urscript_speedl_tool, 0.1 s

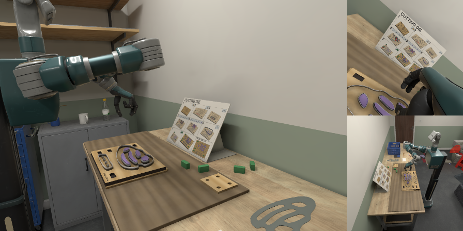R -237 173 996, 0 100 -1, 91 1 42, 35, tips 15 22 124, 23 73 125, 6 72 125, -10 40 65, -21 39 59. Base. Camera 416, -1 19 98, 100 5 0

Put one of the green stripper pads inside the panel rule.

speedl(in_tool([0.000, 0.000, 0.000, 0.00, 0.00, 0.00]), a=5)
rq_move(167)
set_thumb([-0.001, -0.009, 0.001])
set_index([0.000, 0.000, 0.000])
set_middle([0.000, 0.000, 0.000])
set_ring([0.001, -0.001, 0.010])
set_little([0.000, 0.000, 0.000])
set_base([0.000, 0.000, 0.00])
